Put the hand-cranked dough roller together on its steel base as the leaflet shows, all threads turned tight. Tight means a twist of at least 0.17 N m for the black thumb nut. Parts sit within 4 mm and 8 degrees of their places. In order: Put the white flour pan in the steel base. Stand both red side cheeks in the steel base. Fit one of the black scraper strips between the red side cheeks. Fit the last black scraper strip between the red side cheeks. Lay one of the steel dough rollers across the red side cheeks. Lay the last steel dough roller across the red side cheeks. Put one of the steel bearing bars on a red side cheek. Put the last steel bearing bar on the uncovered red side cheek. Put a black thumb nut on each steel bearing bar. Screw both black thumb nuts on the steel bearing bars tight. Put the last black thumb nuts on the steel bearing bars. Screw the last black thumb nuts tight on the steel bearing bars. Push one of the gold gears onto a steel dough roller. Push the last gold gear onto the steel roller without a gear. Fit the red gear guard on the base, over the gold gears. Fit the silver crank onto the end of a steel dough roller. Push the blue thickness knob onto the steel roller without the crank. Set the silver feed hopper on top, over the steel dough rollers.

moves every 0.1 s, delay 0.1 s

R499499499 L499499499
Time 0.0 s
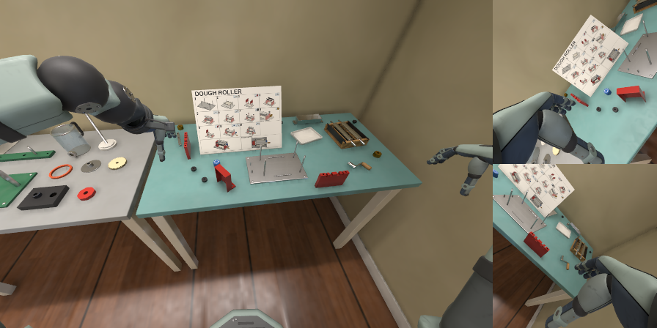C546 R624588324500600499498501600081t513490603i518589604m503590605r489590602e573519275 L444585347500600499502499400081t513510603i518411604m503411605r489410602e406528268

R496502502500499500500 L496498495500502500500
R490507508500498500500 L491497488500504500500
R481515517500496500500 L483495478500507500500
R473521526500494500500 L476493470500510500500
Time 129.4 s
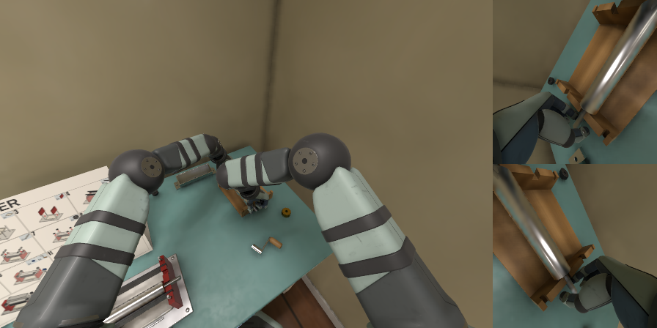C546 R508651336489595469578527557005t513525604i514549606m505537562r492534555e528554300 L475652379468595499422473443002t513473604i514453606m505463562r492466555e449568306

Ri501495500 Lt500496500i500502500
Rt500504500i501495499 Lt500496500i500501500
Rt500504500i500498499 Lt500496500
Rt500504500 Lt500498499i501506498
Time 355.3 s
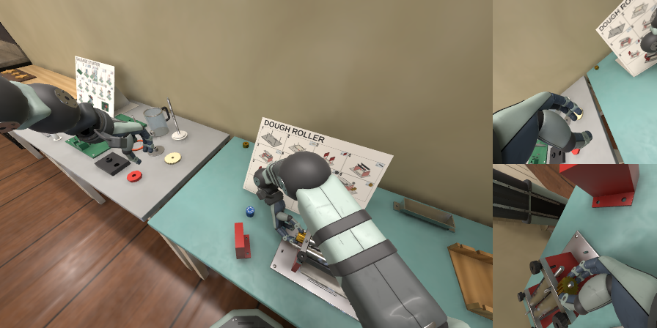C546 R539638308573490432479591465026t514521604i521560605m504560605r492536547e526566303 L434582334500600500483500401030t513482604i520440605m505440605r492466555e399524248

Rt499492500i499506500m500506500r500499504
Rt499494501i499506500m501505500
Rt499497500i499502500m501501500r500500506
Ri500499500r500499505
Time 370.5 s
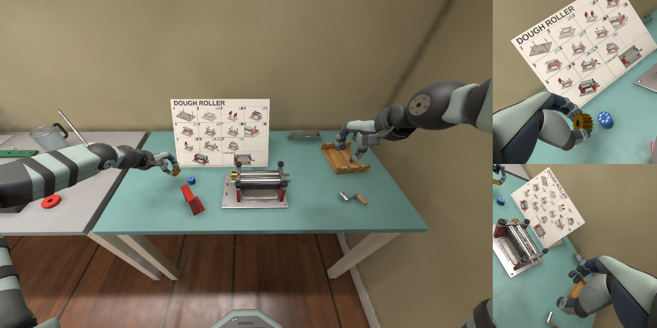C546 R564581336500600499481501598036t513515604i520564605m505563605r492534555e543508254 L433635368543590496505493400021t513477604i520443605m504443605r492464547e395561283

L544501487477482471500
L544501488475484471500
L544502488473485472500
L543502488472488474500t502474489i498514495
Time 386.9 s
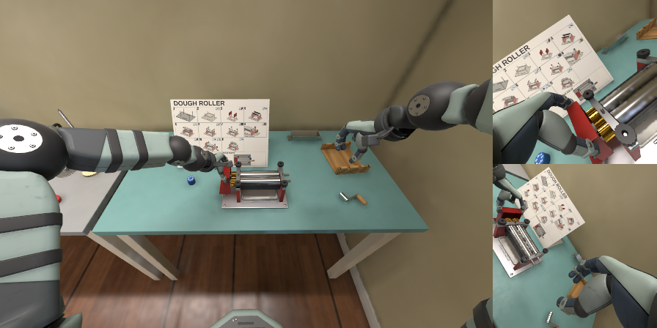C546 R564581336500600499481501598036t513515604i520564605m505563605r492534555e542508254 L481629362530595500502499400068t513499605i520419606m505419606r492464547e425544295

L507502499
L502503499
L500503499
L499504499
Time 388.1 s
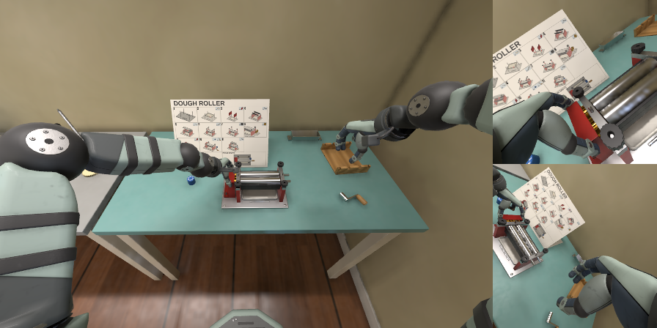C546 R564581336500600499481501598036t513515604i520564605m505563605r492534555e542508254 L483635362530595500502500400068t513500605i520419606m505419606r492464547e428548298

hold
R505507501501499499500t500503501i500496500m500496500 Lt501477499i499512501m500512499
R512516504501498497500t500504501i500495500m500495500 Lt501500500i500500501m500500501
R520529507502497496500t500504500i500495500 Lt500501500i500499500m500499500
R527538510503496494500t500505499m500497499 L500498499
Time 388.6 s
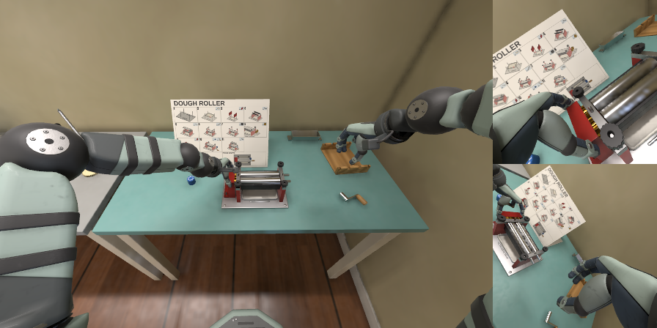C546 R567585338503600500479500598029t513518605i520560605m505560605r492534555e545510260 L483635362530595500502500400071t512501605i520417606m505418606r492464547e428548298

R531544512503495493500t501515496i499493498m500493497r500500498 L497491499t500500501i500501500m500499500
R533546512503495493500t500501500i500499500m500499500r500500501 L493482498i500499500
R533547512503495492500i500501500m500501501r500500501 L488474496500500501500t500503500i500495500m500495500
R533547511503495492500 L483470492500501502500t500506499i500495499m500495500r500501504e486484485
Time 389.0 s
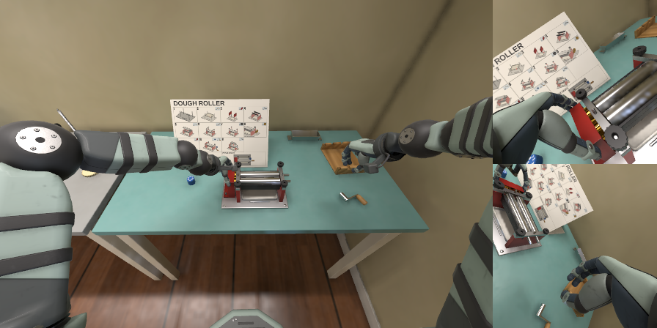C546 R580604343512599504472499596017t513526603i520556605m505556604r492534555e554516274 L481631362530595500502500400074t512503605i520417605m505416606r492464547e425544294

R532546512503495492500 L474466485500503505500r500502505e479480478
R532547512503495492500 L465462479501504507500r500502506
R532547512503495492500t500499500 L460460476501504508500r500501504
R532546511502495492500 L460460474501504508500t500501500r500500503
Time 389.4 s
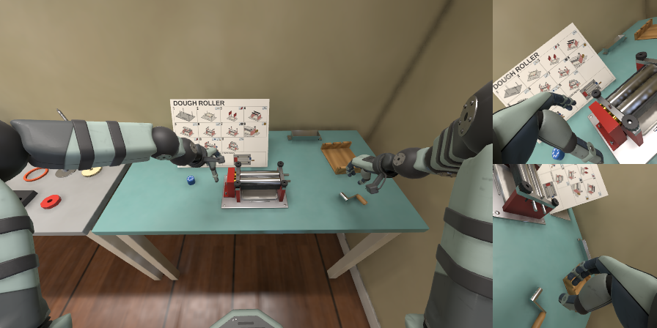C546 R594624349523597509465499594024t513521604i520558605m505558605r492534556e566529288 L470616355523597500498501400081t512509604i520412605m505412606r492466553e415534282

R530544511502495493500 L459460474501505508500r500500502
R525540509502496494500 L460460475500505508500
R514532505502498496500 L459461475500504508500
R505523501 L459460475500504508500
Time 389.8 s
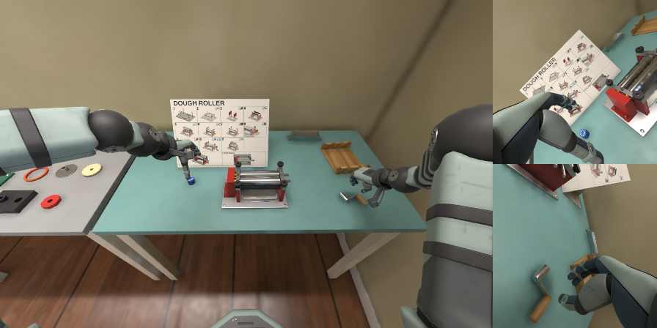C546 R606642354531594513459501591025t513520604i520558605m505558605r492534556e574543297 L453600345512599500491501400081t512509604i520412605m505412606r492466555e405527265

R500512499 L460461476500504508500e480499466
R499503499500500499500 L463464477500504508500e478508475
R499499500 L471472482499503506500e482510485
L480481488499502504500e489508492
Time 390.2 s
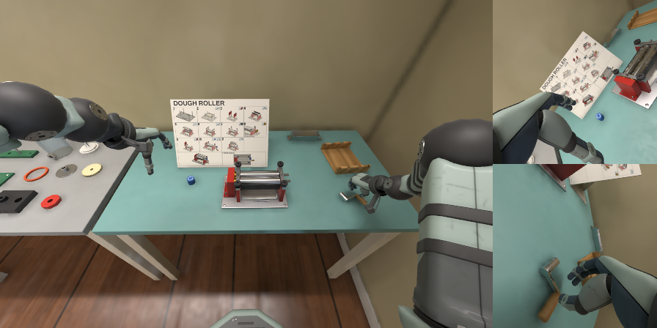C546 R607647354532594514459501591025t513520604i520558605m505558605r492534556e575546298 L437585336502600500485501401081t512509604i520412605m505412606r492466555e396529253

L490490495e496504498
L497496498
hold
hold
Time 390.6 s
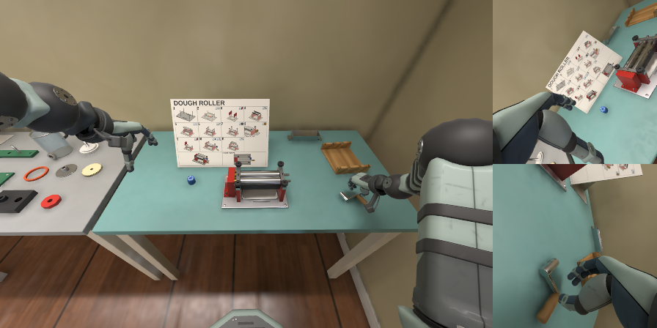C546 R607647354532594513459501591025t513520604i520558605m505558605r492534556e575546298 L433581334499600499484499401081t512509604i520412605m505412606r492466555e395530251

hold
hold
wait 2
R499499499 L500500500
hold
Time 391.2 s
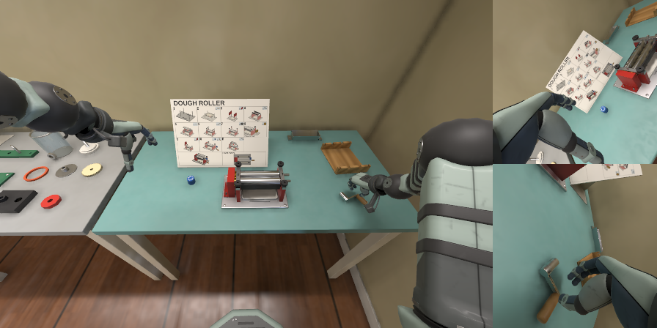C546 R606647354532594513459501591025t513520604i520558605m505558605r492534556e575546298 L433581334499600499484499401081t512509604i520412605m505412606r492466555e395530251

hold
hold
R499509499t500503500i500497500m500496500
R499519499t500505500i500496500m500495500
R500521498i500496500m500495500
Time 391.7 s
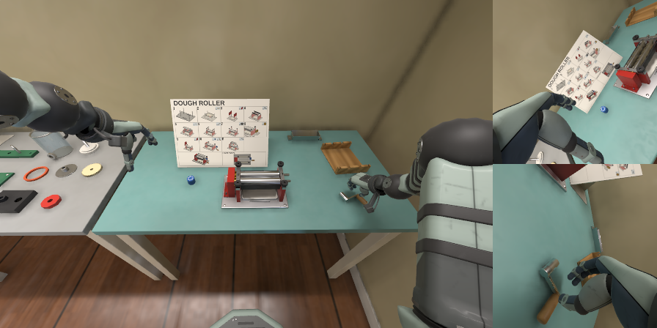C546 R606649354532594513459501591023t513522604i520557605m505556605r492534556e576548300 L433581335499600499484499401081t512509604i520412605m505412606r492466555e395530252

R500514499500501500500t500504500i500496500m500495500
R500508499t500504500i500496500m500495500
R499504499500500500500t500504500i500496500m500495500
Rt500504500i500495500m500494500
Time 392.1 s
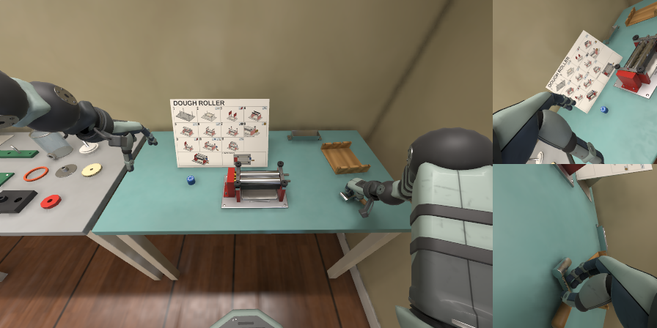C546 R606655354532594513459501591012t513527604i520552605m505550606r492534556e576552301 L433581334499600499484499401081t512509604i520412605m505412606r492466555e395530251

Rt500504500i500495500m500494500
Rt500504500i500495500m500494500
Rt500504500i500495500m500498499
Rt500499500i500495500m500500499
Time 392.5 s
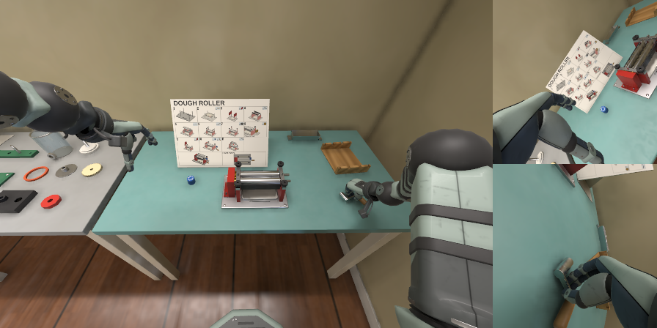C546 R606655354532594513459501591003t513530605i520547605m505545606r492534556e576552301 L433581334499600499484499401081t512509604i520412605m505412606r492466555e395530252

Rt500504498i500499499m500496498
R501498499t501509497i499497498m499493497r500500498
R501491499t501515495i498496498m499492497
R500481499t501516495i498495498r500500497
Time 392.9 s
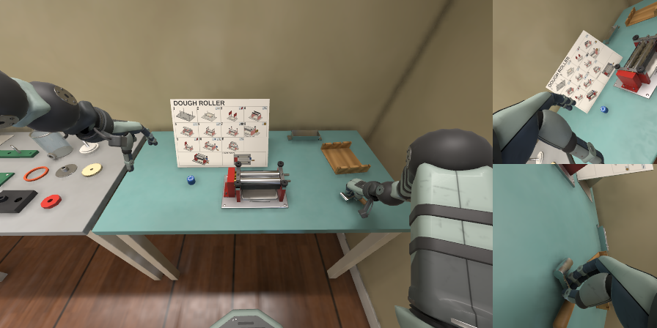C546 R606655354532594513459501591001t513530604i520545605m505543605r492534555e576551300 L433581334499600499484499401081t512509604i520412605m505412606r492466555e395530251

R497474496498499501500t501515495
R493472492494497502500t501513495i499493497r500500498
R486478485485493506500m500493496r500500498
R478486478477489510500t500513495r500500498
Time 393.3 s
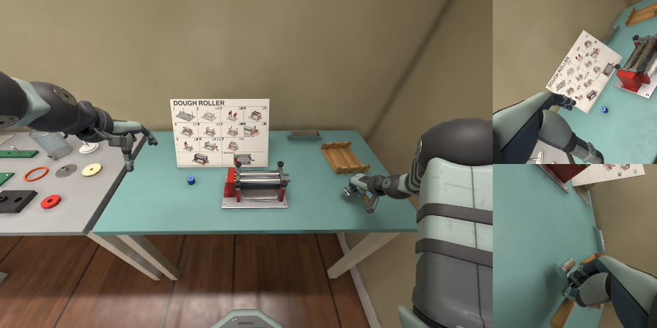C546 R604645352530595508456506590000t513532604i519546605m505544606r492534552e574543297 L433581334499600499484499401081t512509604i520412605m505412606r492466555e395530252

R473490472472487513500
R471491469470486515500r500500498
R471491470471486516500
R474492472474487516500
